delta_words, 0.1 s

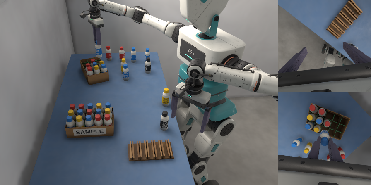R -270 680 1474, 0 100 0, -56 0 83, 26. L 205 706 746, 0 100 0, -78 0 63, 128. Base. Camera 919, 0 60 80, 100 0 0

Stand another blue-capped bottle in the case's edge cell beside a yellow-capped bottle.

R down 8 close 26 L right 0 B500500500
